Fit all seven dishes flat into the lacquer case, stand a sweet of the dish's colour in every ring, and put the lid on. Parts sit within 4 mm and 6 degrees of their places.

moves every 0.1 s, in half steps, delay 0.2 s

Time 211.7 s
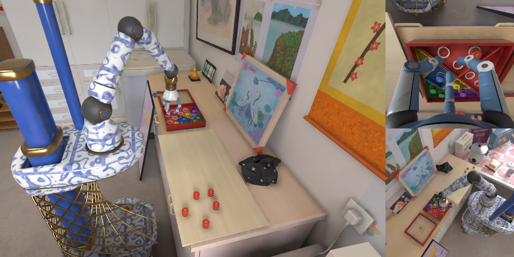C534 R476660522498600500525500597032t500476646i521512646m479511646e441539478

R550498372
R550500372
R549500375498500498500
R551500374m500501500
R549500375
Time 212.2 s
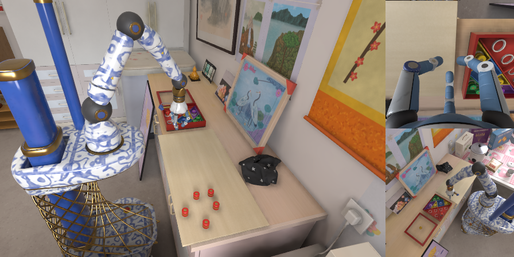C534 R489660488498600501525500597032t500476646i521512646m479511646e446535462

R551500374e519498456
R550498372498500498500
R551498374
R550500372
R549502375500500498500
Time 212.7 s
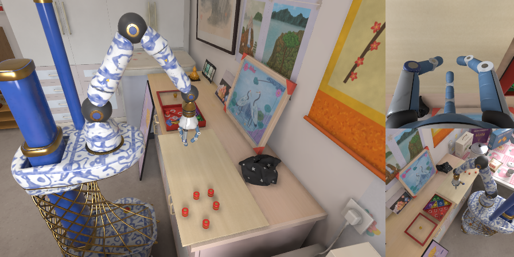C534 R503660454499600500525500597032t500476646i521512646m480512646e452535448

R551500374
R550500372
R551502374
R551506374
R546510383497500496500
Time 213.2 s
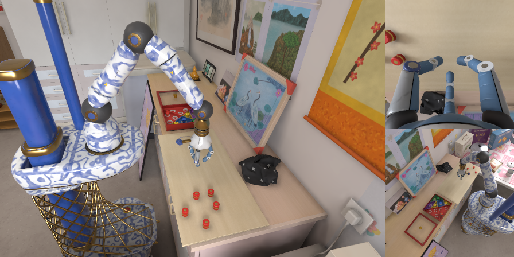C534 R516660420499600501525500597032t500476646i521512646m479512646e460540433

R542512394
R532510420e525530468
R520508450
R510506476
R505504491
